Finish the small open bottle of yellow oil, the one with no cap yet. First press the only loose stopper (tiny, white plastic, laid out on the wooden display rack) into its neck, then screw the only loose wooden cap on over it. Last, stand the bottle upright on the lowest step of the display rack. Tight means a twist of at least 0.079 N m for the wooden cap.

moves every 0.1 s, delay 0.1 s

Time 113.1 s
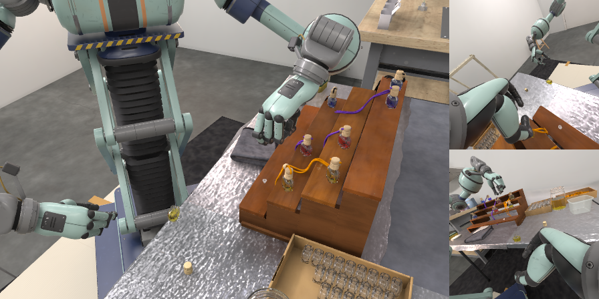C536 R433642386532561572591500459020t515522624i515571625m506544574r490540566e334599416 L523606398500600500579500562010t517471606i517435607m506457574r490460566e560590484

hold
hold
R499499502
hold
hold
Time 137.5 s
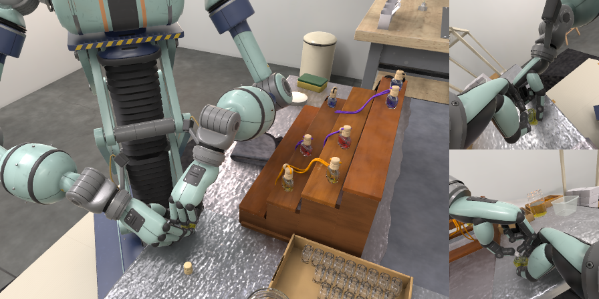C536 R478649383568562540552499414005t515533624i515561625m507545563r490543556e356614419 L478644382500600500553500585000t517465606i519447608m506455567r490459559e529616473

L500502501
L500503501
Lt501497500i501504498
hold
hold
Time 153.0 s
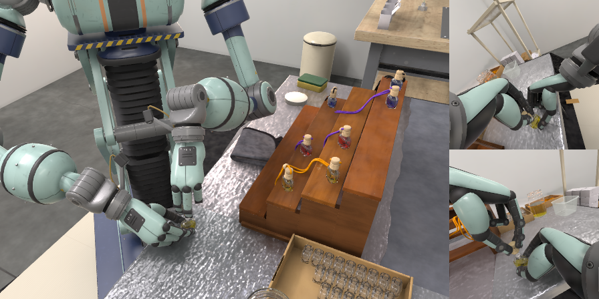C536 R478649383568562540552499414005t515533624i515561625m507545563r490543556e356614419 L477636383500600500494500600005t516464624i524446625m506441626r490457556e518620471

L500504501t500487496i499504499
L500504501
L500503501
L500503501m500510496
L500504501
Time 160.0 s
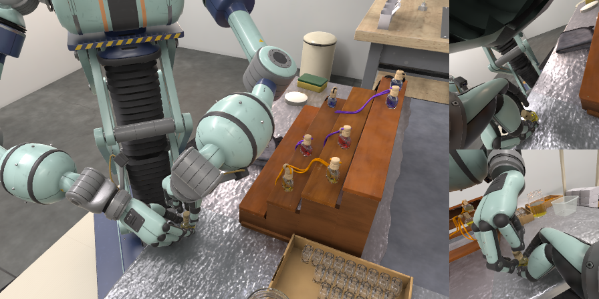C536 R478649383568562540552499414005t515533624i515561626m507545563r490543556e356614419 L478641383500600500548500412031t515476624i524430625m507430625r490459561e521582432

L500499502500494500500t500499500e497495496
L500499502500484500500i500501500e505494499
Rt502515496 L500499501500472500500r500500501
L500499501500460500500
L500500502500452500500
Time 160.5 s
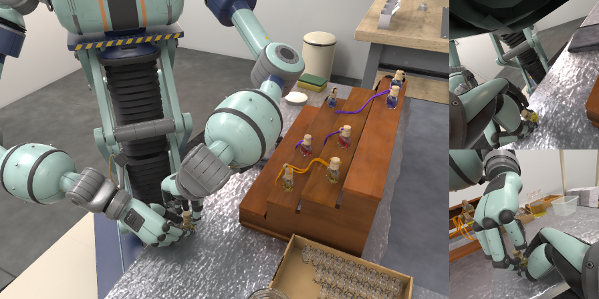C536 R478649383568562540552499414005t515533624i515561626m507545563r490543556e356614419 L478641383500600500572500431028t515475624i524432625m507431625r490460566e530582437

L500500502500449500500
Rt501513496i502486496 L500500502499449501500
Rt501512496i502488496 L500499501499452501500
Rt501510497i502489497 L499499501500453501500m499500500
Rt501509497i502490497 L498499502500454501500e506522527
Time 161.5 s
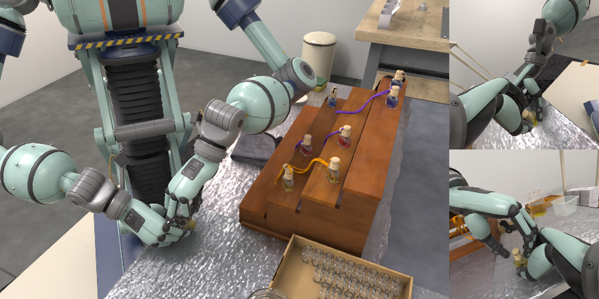C536 R478649383567562541552500414006t516532624i516561626m507545563r490543556e356613419 L478640383500600500554500584027t515475624i524432625m506432625r490460566e539607469

Rt501516495i502484495 L498500501500456500500
Ri502485495 L499500502500464499500
Rt501514496i502486495 L499500502500478499500
hold
Rt501513496i502487495
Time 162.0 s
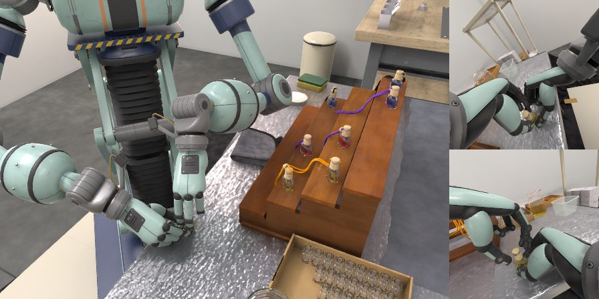C536 R478649383568562540552499414005t516533624i516561626m507545563r490543556e356614419 L478640383499600499494500600028t515475624i524432625m506431626r490460566e527615470

Ri502487496
Rt501515495i502486495 Li500501500m500502500
Rt501517494i502484494 Lt500496500i500505500m500505500
L499500501m500506500
Rt501517494i503483494 Lt500496500i500506500m500506500
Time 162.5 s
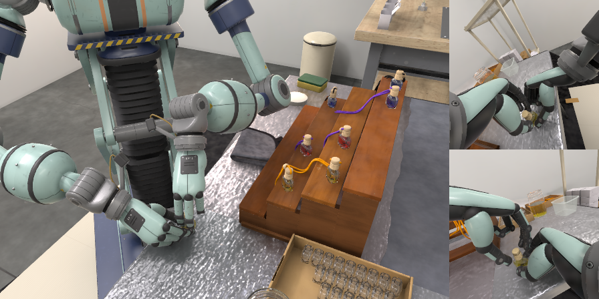C536 R478649383568562541552499414005t516533624i515561625m507545563r490543556e356614419 L478641383500600500495500600026t515474624i524433626m506433626r490460566e527615470

Rt501518494i503482494 Lt500496500i500506500m500506500
Rt501519494 Li500506500m500506500
Lt500496500i500506499m500506499
Rt501517494i503483494 Lt500496500i500506499m500506499
Rt501516495i502484495 Lt500501500i500505500m500501499
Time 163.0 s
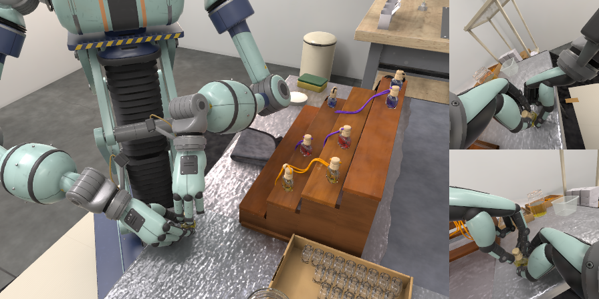C536 R478649383568562541552499414005t515533624i515561626m507545563r490543556e356614419 L477641383500600500495500600011t515469624i524442625m506442626r490460566e527615470

Rt501514495i502486495 Lt500498499i499500500m500502499
Rt501513496i502487496 Lt501493498i499501499m500504498r500500499
Rt501512496i502488496 Lt501487497i498503498m500506498r500500497
Rt501512497 Lt501491498m500505498
Lr500500497
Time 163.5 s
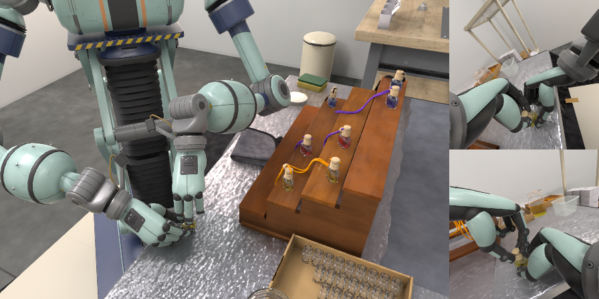C536 R478649383568562541552499414006t515532624i516561626m507545563r490543556e356614419 L477641383500600500495500600008t515467624i524444625m507443626r490460564e527615470

Lr500500497
hold
Lt500492498r500500497
Rt501512497i502489497
Rt501511497i502490497 Lr500499497
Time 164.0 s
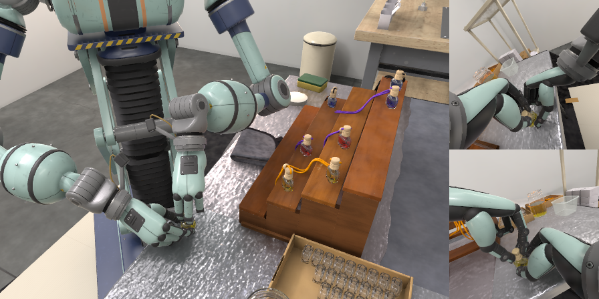C536 R478649383568562541552499414006t516532624i516561626m507545563r490543556e356614419 L477641383500600500495500600009t515467624i523444625m507443626r490460561e527615470

Ri501490497
Rt500510497i501491497 L500499501
Rt500509497 L500499501500507500500r500499498
Ri501492497 L500499501500517500500
Rt500510497i501491497 L501499501500529500500
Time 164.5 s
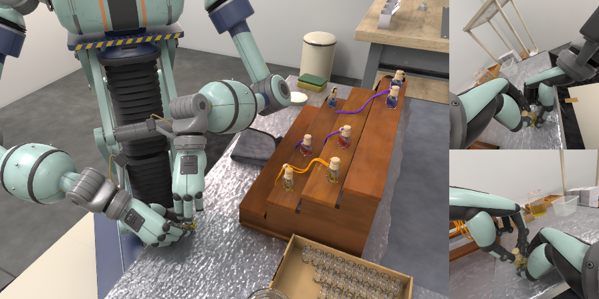C536 R478649383567562541552499414006t516532624i516561626m507545563r490543556e356614419 L477641383500600500499500600009t515467624i523444625m507443626r490459557e528615470

Rt501514496i502487496 L501499501500538500500
Rt501520493i503481493 L501499501500543500500t500490497m499506498r500499499
Rt501522492i503479492 L500499500500545500500t499488496i500505498m499507497
Rt501521492 L500499500500545501500
Rt501520493i503480493 L501499501500545501500
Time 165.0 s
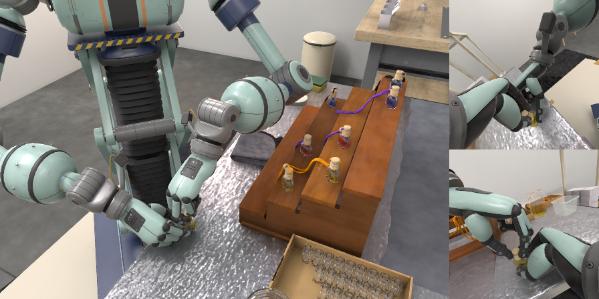C536 R478649383567562541552499414005t516533624i515561625m507545563r490543556e356614419 L478641383501600500562499578008t516467624i523444625m506443626r490457556e541604467

L501499501500545500500
L500499501500545500500
Rt500518494i503482494 L499499501501545500500
Rt500516495i503484495 L499499501501545500500
Rt500514495i503485495 L499499501500545500500
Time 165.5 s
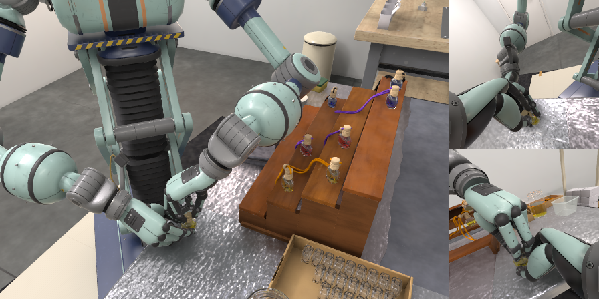C536 R478649383568562540552499414005t516533624i515561626m507545563r490543556e356614419 L478641383501600500600499506007t516466624i524444625m506443626r490457555e540595454

Rt500513496i502486496 L499499501500545500500
Rt500512496i502488496 L500499502500545499500
Rt499511497i501488496 L500499502500544499500e464479464
Rt499510497i501489496 L499499502501539499500e468475467
L499498502501531499500e474474473
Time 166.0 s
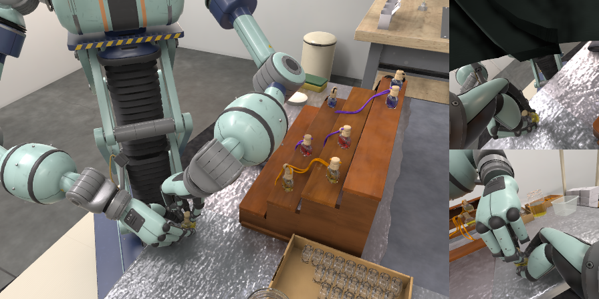C536 R478649383568562540552499414005t516533624i516561626m507545563r490543556e356614419 L478641383500600500566500425007t516466624i524444625m506443626r490457555e524584434

Rt500512496i502488496 L500498501500519499500
Rt500515495i502486495 Lt497493498i499503499m500505498
Rt500518494i503483494 L500499502500501500500
Rt500519493i503481493
Lt498494498m500505498
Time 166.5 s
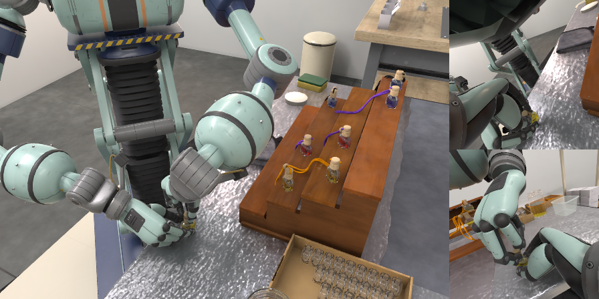C536 R478649383568562540552500414005t516533624i515561625m507545563r490543556e356614419 L478641383500600500547500412008t515467624i524444625m506443626r490457555e521580431

Lt500497499i500501500m500502499
Lt501500500i500499500m500499500
hold
Lt500501500i500499500m500499500
Li500499500m500499500
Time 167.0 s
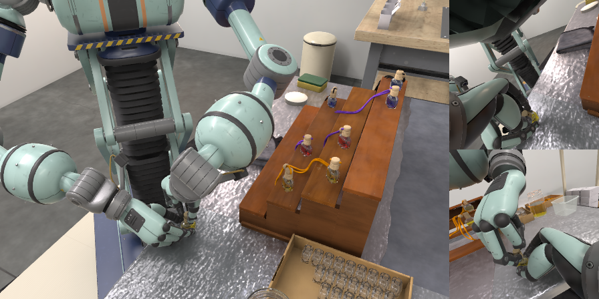C536 R478649383568562541552500414005t516533624i515561625m507545563r490543556e356614419 L478641383500600500547500412010t516468624i524442625m506442626r490457555e521580431

Lt499503500i500498500m500498500
Lt499506500i500492500m500493500r500501502
Lt500508500i500491500m500489499r500501505
Lt500505500m500492499r500501505
Lt500502500i499496500r500501505
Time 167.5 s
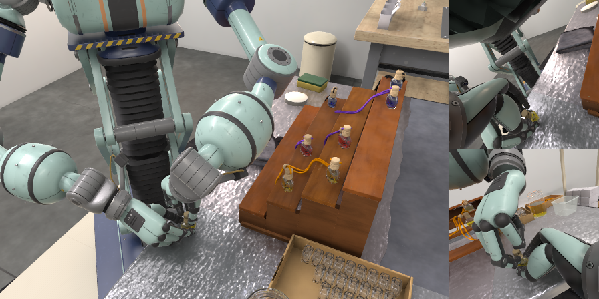C536 R478649383568562541552500414005t515533624i515561625m507545563r490543556e356614419 L478641383500600500547500412025t515474624i524434625m506433626r490458558e521580431

Lr500501505
Lm500501500r500501505
L500499502500492500500r500501504
L500499502500480500500
L500500502499467500500e517507512
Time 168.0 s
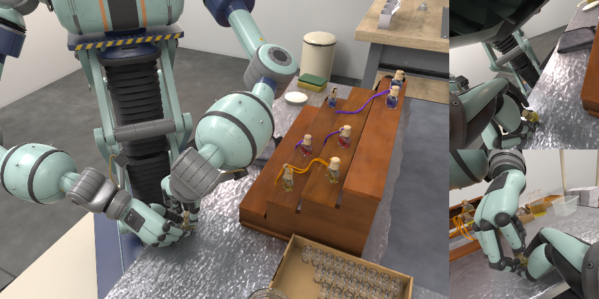C536 R478649383568562541552499414005t515533624i515561625m507545563r490543556e356614419 L478641383500600500551500414028t515475624i523432625m506432625r490459565e522581432

L500500502499456500500
L500499501500451500500
L500499501500449501500
L500499501499450501500e527510530
L500499501499452501500
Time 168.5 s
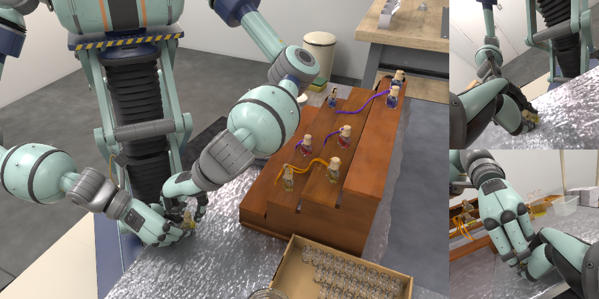C536 R478649383568562541552500414005t515533624i515561625m507545563r490543556e356614419 L478641383501600500597499476028t515475624i523432625m506432625r490460566e538587446

L499499501500454501500m500499500e515511525
L499499502500455501500e502525527
L498499502500456500500e487541529
L499500502500455500500e476546527
L500501502500453500500e474539520
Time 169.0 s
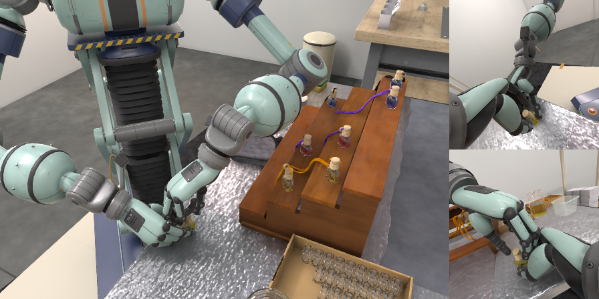C536 R478649383567562541552499414005t515533624i515561625m507545563r490543556e356614419 L478641383500600500576500564028t515475624i523432625m506432625r490460566e542602466

L500500501500451500500
L499500500500452499500
L499500500500458499500
L499500501500468499500
L499500502500482499500
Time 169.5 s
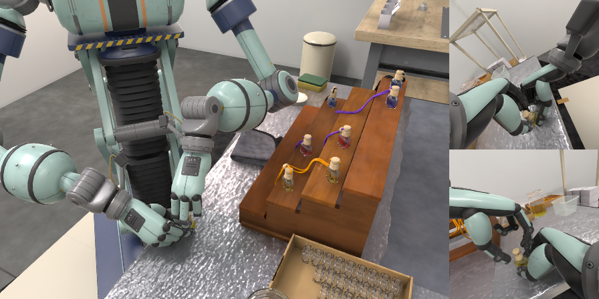C536 R478649383567562541552500415005t515533624i515561625m507545563r490543556e356614419 L478640382499600500504500600028t515475624i523432625m507432625r490460566e528615470

hold
hold
hold
L499500501t500498500i500501500m500501500
L498500501t500495500i500504500m500504500
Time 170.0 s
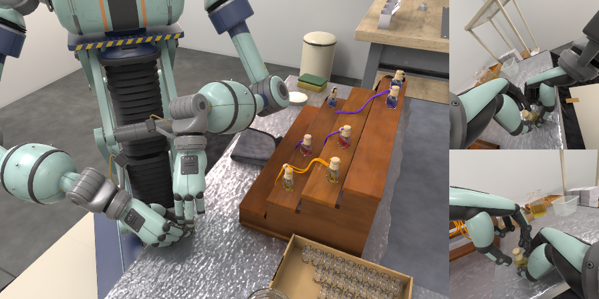C536 R478649383567562541552499414005t515533624i515561625m507545563r490543556e356614419 L478641383500600500494500600028t515475624i523432625m507432625r490460566e526616470

Lt500495500
Lt500495500i500504500m500504500
Lt500496500i500504500m500504500
Lt500496500i500504500m500504500
Lt500496500i500505500m500505500
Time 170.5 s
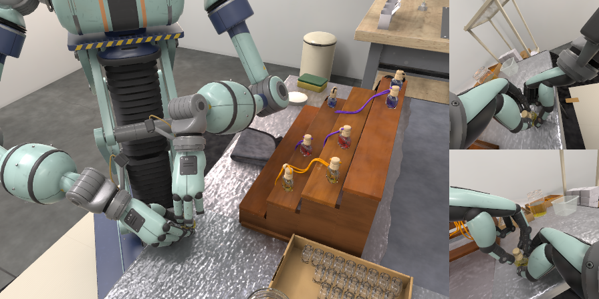C536 R478649383567562541552499414005t515533624i515561625m507545563r490543556e356614419 L477641383500600500494500600016t515469624i523437625m506437625r490460566e526616470

Lt500495500i500505500m500505500
L500499501t500501500i500505500m500505500
L501499501500502500500i500505500m500499500
L501499501500509500500t500496499i500501500m500501500
L500500501500519500500t500490498i500501499m500503499r500500499
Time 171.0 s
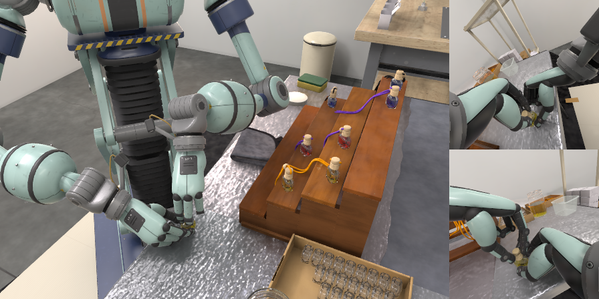C536 R478649383568562541552499414005t515533624i515561625m507545563r490543556e356614419 L477641383500600500497500600011t515469625i524443626m507441626r490460566e528615470

L500500501500531500500t501486496i499503498m499506498r500500497
L501500501500540500500t501485495i499506497m499507496
L501499501500544500500m499507497r500500497
L501499500500545501500t499487496r500500497
L500499500500545501500
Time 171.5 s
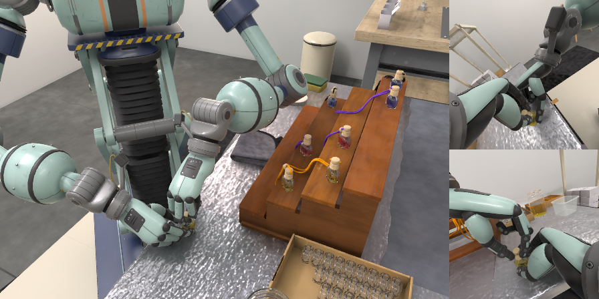C536 R478649383568562540552500414005t515533624i515561625m507545563r490543556e356614419 L478641383501600500559499581007t517465624i524443625m506442625r490460563e541604467

L500498501500545501500r500500497
L500499501500545500500
L500499501500545500500r500499497
L500499501501545500500
L499499501501545500500
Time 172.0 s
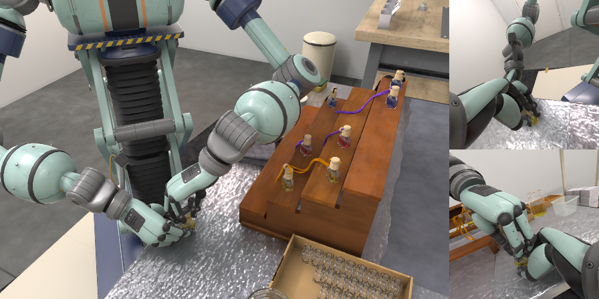C536 R478649383568562540552500414005t515533624i515561625m507545563r490543556e356614419 L478641383501600499599499512007t516464624i524443625m506442625r490459558e539595454

L499499501500545500500r500499498
L499499501500545500500
L499499501501545500500
L499498502501544499500t498488496r500499499e463478464
L499498502500537499500e471474470
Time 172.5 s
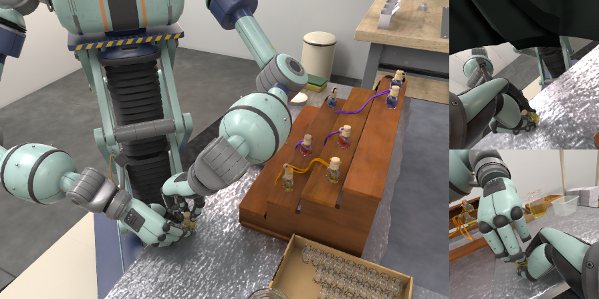C536 R478649383568562540552500414005t515533624i515561625m507545563r490543556e356614419 L478641383499600500575500434007t516465624i524443625m506442625r490458556e525587437

L500498502500529499500e477475475
L500498502500516500500t498489497i498505499
L500499502m501506497
hold
L500499502500500499500t497489496
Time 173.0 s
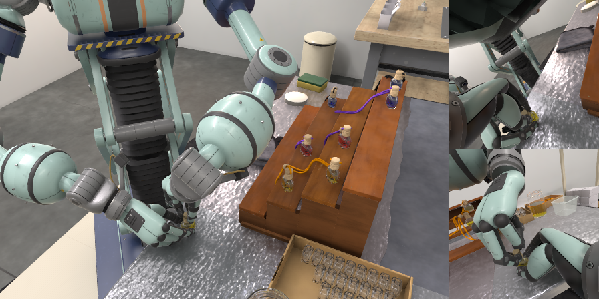C536 R478649383568562540552500414005t515533624i515561625m507545563r490543556e356614419 L478641383499600500548500412007t516465625i524443625m506442625r490457556e522581432

Lt498491497i499504498m500505498
Lt499497499i500502499m500502499
Lt500501500i500499500m499500500
Lm500499500
Lt499501500i500499500m500499500
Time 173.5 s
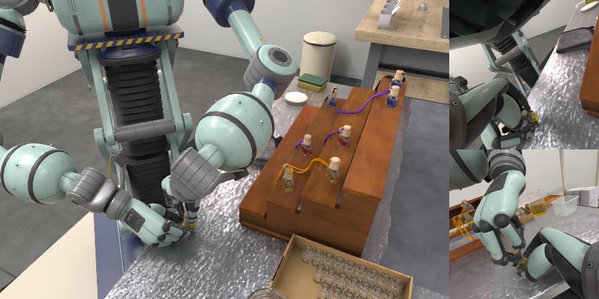C536 R478649383568562540552500414005t515533624i515561625m507545563r490543556e356614419 L478641383500600500548500412010t517466625i524442625m506441626r490457556e522581431

Li500499500m500499500
Lt499503500i500497500m500497500
Lt499507500i500492500m500493500r500501503
Lt499508500i500491500m500490499r500502506
Lm500494500r500502508
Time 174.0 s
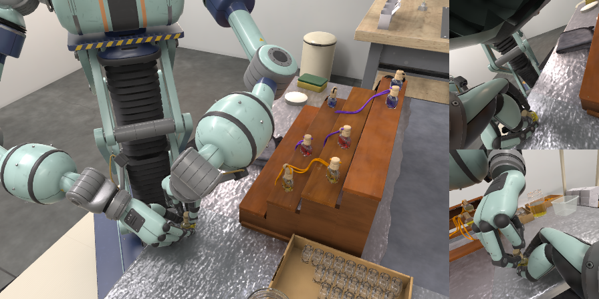C536 R478649383568562541552500414005t515533624i515561625m507545563r490543556e356614419 L478641383500600500548500412016t516469625i524439625m506437626r490457556e522581431

Lm500498500
Lr500501504
L499499502500498500500r500500503
L499499502500490500500
L500499502500479500500r500500501
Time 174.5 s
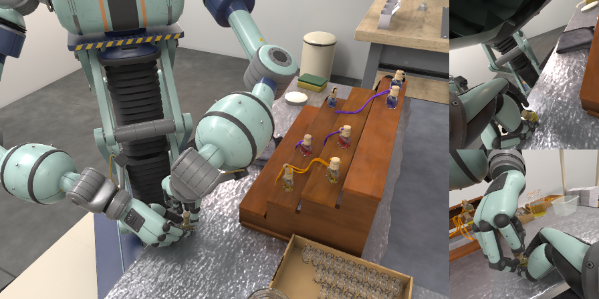C536 R478649383568562541552500414005t515533624i515561625m507545563r490543556e356614419 L478641383500600500549500413028t515475625i524432625m506432626r490460565e522581432

L500500502499465500500e519507514
L500500501499454500500
L500499501500449501500
L500499501500449501500
L500499501499450501500
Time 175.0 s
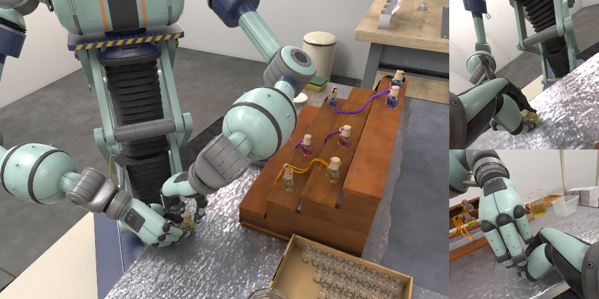C536 R478649383567562541552500414005t515533624i515561625m507545563r490543556e356614419 L478641383501600500592499462028t515475625i524432625m506432626r490460566e535586443

L500499501499451501500
L499500502500452501500e512515527
L498499502500454501500e498529528
L498500502500455500500e486539527
L499500502500454500500
